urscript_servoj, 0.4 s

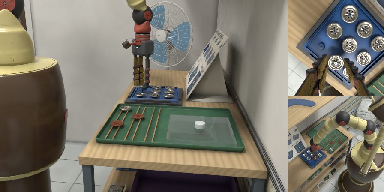R joints -28 17 40 93 0 28 -4, 490 244 65, 1 0 -100, 53 -84 0, 43. Torso joints 257. Camera 394 -990 388, 8 95 -30, 100 -8 0
servoj([-0.4888, 0.3007, 0.7046, 1.6307, -0.0067, 0.4964, -0.0696])
rq_move(173)
set_torso([0.257])

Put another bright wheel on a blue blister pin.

servoj([-0.4878, 0.3158, 0.7095, 1.6215, -0.0037, 0.4846, -0.0716])
rq_move(192)
